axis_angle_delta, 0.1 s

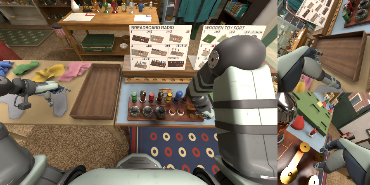R 393 -363 811, 0 1 -100, -25 -97 -1, 33, tips 12 17 104, 20 62 106, 5 62 105, -8 34 55. L 402 387 975, 0 0 -100, -86 50 0, 61, tips 12 11 103, 13 -89 104, 5 -36 62, -9 -34 55. Base. Camera 126 8 1396, 59 1 -80, 2 -100 1

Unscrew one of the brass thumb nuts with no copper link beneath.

right position: 0.0 0.0 0.0; rotation: -0.02 0.16 -0.99 0.7; gripper: 3.3; thumb: 0.0 0.0 0.0; index: 0.0 0.1 0.0; middle: 0.0 -0.1 0.0; ring: 0.0 0.0 0.0
left position: 0.0 0.0 0.0; rotation: -0.95 0.30 -0.05 0.1; gripper: 6.1; thumb: 0.0 0.0 0.0; index: 0.0 -0.1 0.0; middle: 0.0 0.0 0.0; ring: 0.0 0.0 0.0
base: 0.0 0.0 0.0
